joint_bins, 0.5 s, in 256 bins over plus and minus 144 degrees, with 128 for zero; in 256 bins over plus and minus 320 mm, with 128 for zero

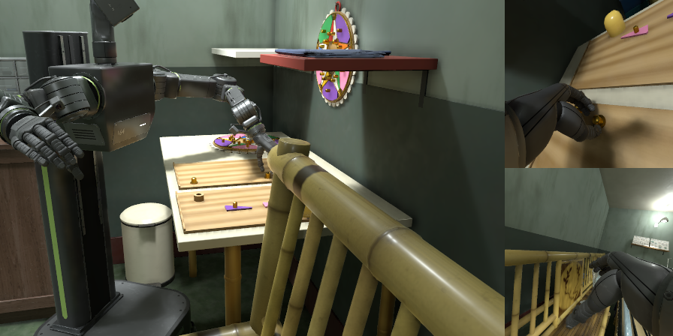R joints 114 125 -96 122 53 -37 61, 390 -577 258, 72 1 -69, 53 -65 54, 81, tips 13 -10 103, 18 89 104, 3 90 105, -11 90 102, -24 88 86. L joints 79 63 -94 123 47 -58 58, 486 198 37, 0 0 -100, -97 24 0, 25, tips 13 -21 105, 20 -58 105, 5 -58 105, -8 -34 55, -18 -33 50. Torso joints 575. Base. Camera 815 -1084 437, -27 92 -29, 96 29 1

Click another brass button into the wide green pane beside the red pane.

128 128 128 128 128 128 128 255 128 128 128 128 128 128 128 128 128 128 128 128 128 128 128 127 128 128 127 127 129 128 23 128 125 128 128 131 128 128 131 128 128 128 128 128 128 128 128 128 128 128
